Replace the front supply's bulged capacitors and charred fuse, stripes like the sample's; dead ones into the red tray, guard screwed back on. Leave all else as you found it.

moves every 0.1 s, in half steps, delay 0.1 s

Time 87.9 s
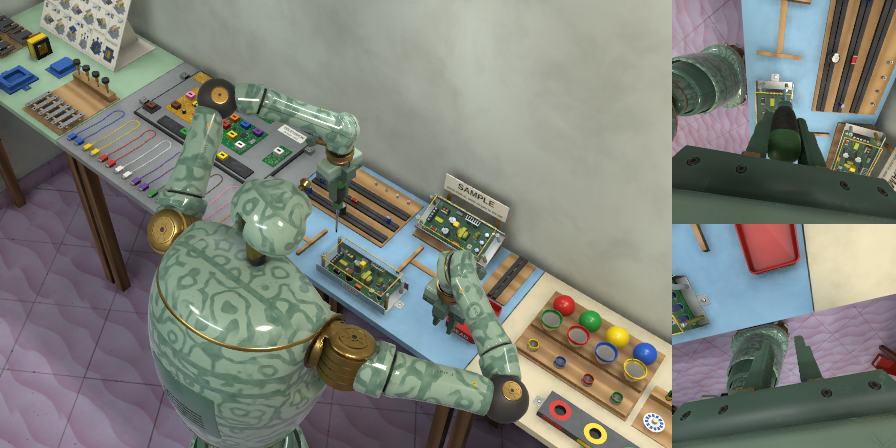C549 R567866496500600500576500436028e586823424 L506843579500600500578500562029e438768579

R436520585 L400494509500530500500
R436520583e493510605 L396494509500528500500
R438520583e487506603 L396496505500526502500e393528514
R440520582 L396496505500524502500e393542512
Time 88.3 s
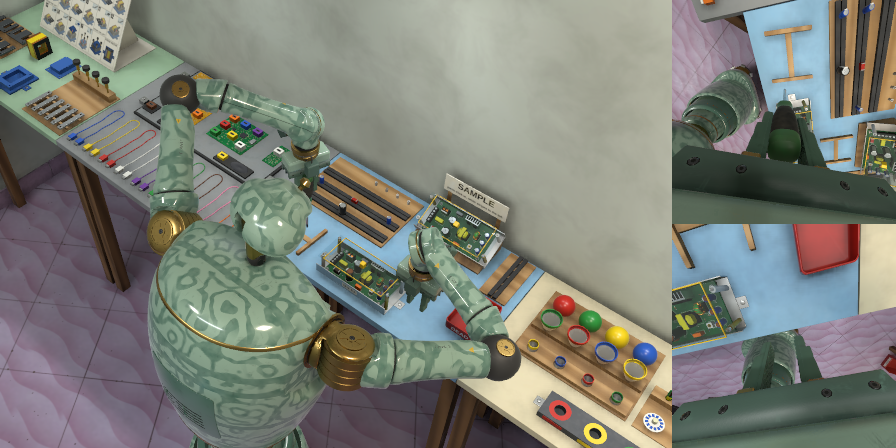C549 R554871515500600500576500436028e587825448 L485842581501600500590499543029e417769583

R438520585 L396496509500522502500e390554508
R436520583 L396496509498518502500e394560499
R438520583 L398496507498514502500e397568491
R440522582e452498588 L398494507500514502500e401574483
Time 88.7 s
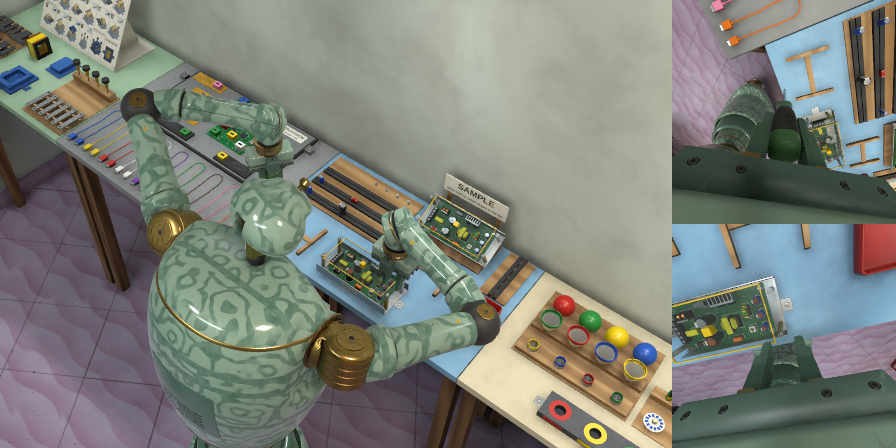C549 R540875533500600500577500436028e580827471 L462841584501600499596499529029e393780585

R442520580e448496582 L400496509500510502500e410578474
R443516576 L408496506500508502500
R454516559 L428496505500506502500
R471510542 L450498504
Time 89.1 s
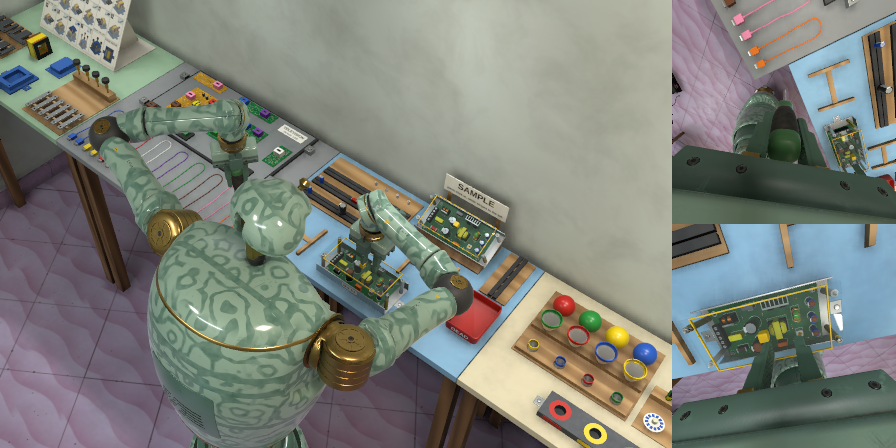C549 R527880551500600499577499436028e569827489 L442840586501600500598499522029e372797580

R487504521 L474498502
hold
R500500500
hold
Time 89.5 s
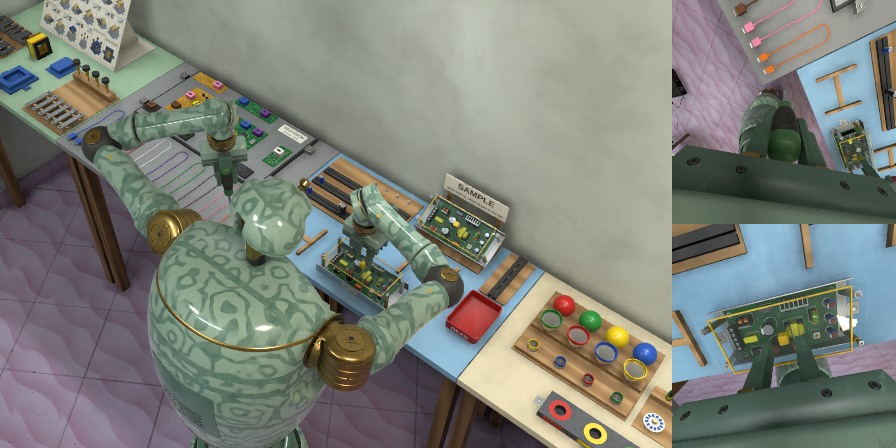C549 R525881555500600500577500436028e564828494 L437840586500600500598500521029e367802577

R500502500
R500514500
R502526500
R502528500
